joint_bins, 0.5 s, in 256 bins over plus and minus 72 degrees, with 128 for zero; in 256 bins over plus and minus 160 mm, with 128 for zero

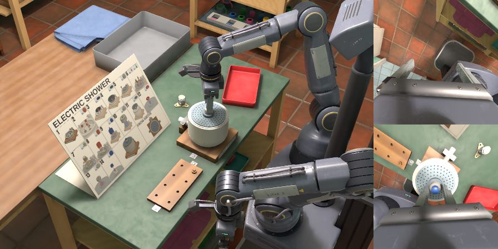R joints -31 29 8 89 -20 77 7, 415 -12 177, 0 0 -100, 61 -79 0, 35. L joints 17 -37 -20 135 -30 70 -2, 129 370 113, 0 0 -100, 42 -91 0, 110. Torso joints 416. Base. Camera -177 1031 1277, 39 -59 -71, -84 -55 0

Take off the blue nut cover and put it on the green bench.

128 128 128 128 128 128 128 1 128 128 128 128 128 128 128 255 128 128 128 128
